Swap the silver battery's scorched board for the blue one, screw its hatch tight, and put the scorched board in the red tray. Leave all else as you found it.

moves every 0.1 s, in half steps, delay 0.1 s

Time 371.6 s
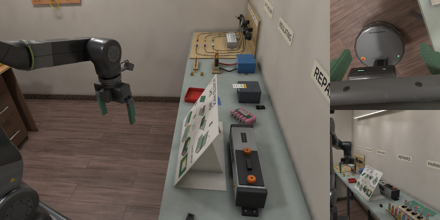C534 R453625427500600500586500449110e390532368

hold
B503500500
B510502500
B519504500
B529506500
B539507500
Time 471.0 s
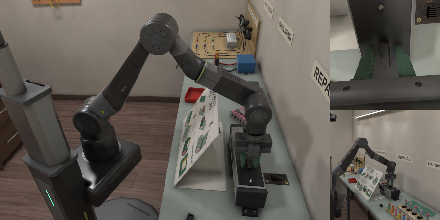C534 R562671410500600500599500485032e492559441

R495456544500484500500
R492478581500470500500
R492492606500462500500
R492496612500460500500
R491498596500466500500
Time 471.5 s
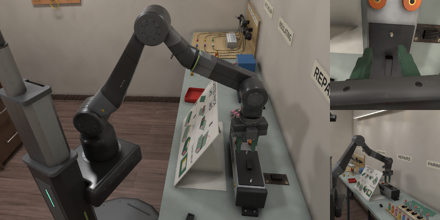C534 R561663425500600500600500504040e487554449

R492500572500474500500
R496498538500486500500
hold
hold
R499500499
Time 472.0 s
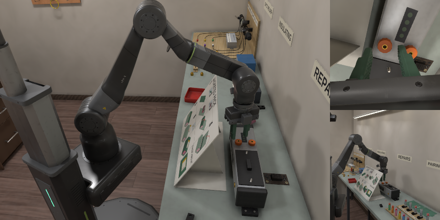C534 R560663441500600499597500524040e485552457

hold
hold
R497514500
R497530500
R497536500
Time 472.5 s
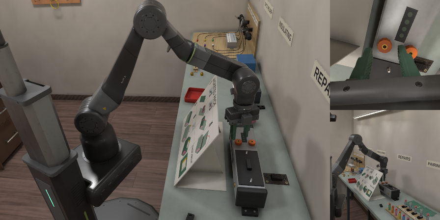C534 R560664441500600499597500523040e485553456

R499530499
R497520500
R499508501
R499502501
hold
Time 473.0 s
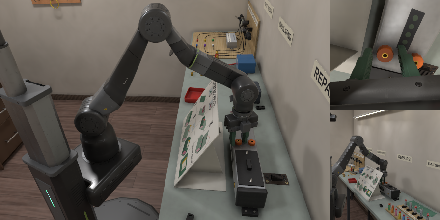C534 R560671441500600499597500523040e488555456

R499498499500500500460
hold
R497498500
hold
hold
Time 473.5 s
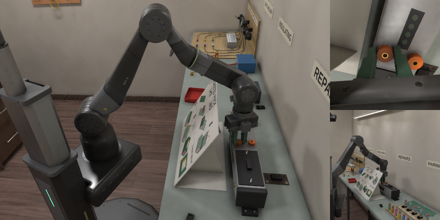C534 R560671440500600499597500523026e489555456

hold
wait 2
R497476500
R499456493500496500500
R499456465501486499500
R498472432501474501500
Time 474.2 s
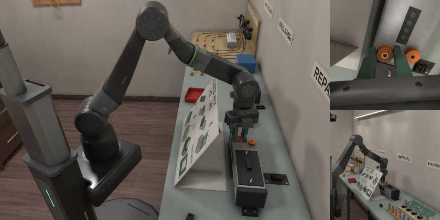C534 R560667440500600499597500524026e486554456

R496486405500466500500
R498496393500460500500
R496500388500458500500
R498500387500458500500
R496498391499458499500
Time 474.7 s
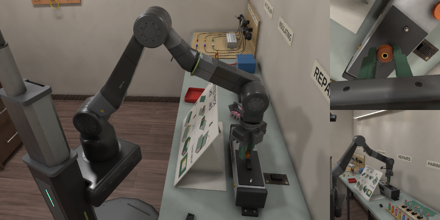C534 R560663413499600501583500556026e487555444

R498500401499462499500
R498510432499474499500
R499520462497486500500
R499516487499494501500
R499504499500498500500
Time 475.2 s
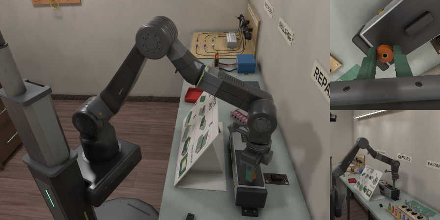C534 R560666394500600500566500575026e490560434

hold
hold
R499506501
R499512501
R499514501
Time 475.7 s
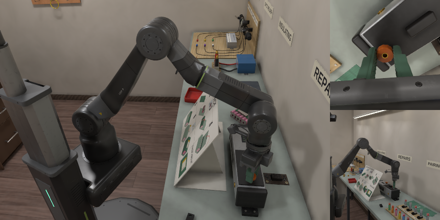C534 R560667394500600500566500575026e490560433

R499512501500508500500
R499506501500550500500
R497502500500594500500
R497500500500618500500
R497500500500622500500
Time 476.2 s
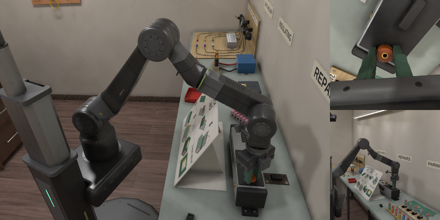C534 R560669394500600500592500538026e491561433

R497500500500622500500
R497500500500622500500
R497500500500622500500
R497500500500622500500
R497500500500624500500
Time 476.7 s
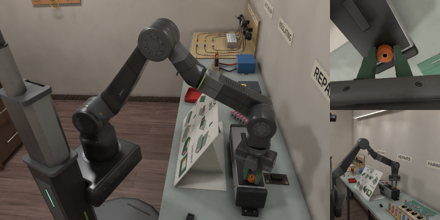C534 R560669394500600500575500434026e491561433

R497500500500624500500
R497500500500622500500
R499500501500622500500
R499500501500622500500
R499500501500622500500
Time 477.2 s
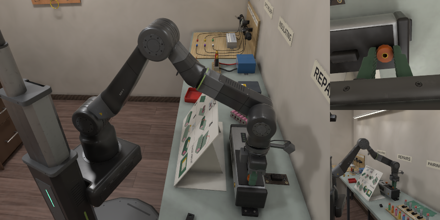C534 R560669394500600500472500404026e491561433

R499500501500622500500
R499500501500622500500
R499500501500624500500
R499500501500624500500
R499500501500622500500
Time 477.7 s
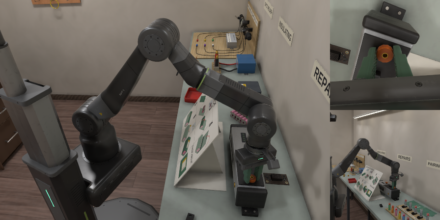C534 R560669394500600500401500483026e491561433

R499500501500622500500
R499500501500622500500
R499500501500622500500
R497500500500624500500
R497500500500616500500
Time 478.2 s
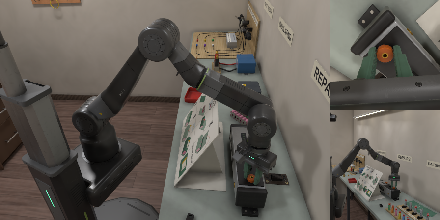C534 R560669394500600500442500581026e491561433

R497500500500572500500
R499500501500528500500
hold
hold
R499500501500498500510
R499500501500498500508
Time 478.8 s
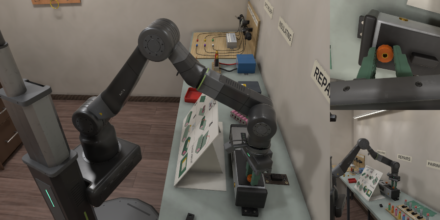C534 R560669394500600500482500598026e491561433

R499500501500500500500
hold
R497498500500492500500
R497498500500450500500
R499498501500406500500
